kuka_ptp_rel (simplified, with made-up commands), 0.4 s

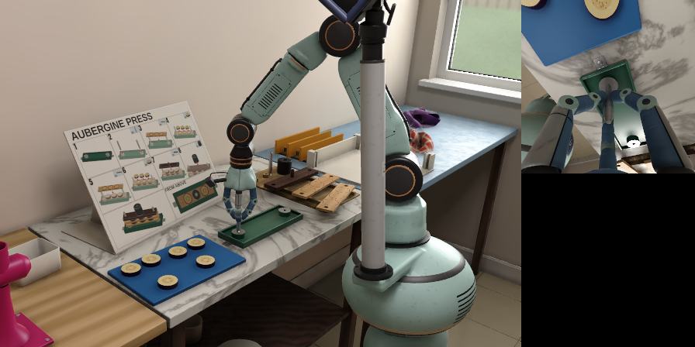R joints -29 15 122 -7 36 86, 334 194 67, 0 0 -100, 63 -78 0, 6, tips 0 -11 145, 10 6 145, -10 5 145. Torso joints 274. Base. Camera -595 1218 721, 60 -72 -36, -75 -65 5

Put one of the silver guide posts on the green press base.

PTP_REL {A1 0.04, A2 0.07, A3 -0.10, A4 0.24, A5 0.15, A6 47.13}
GRIP(0.0)
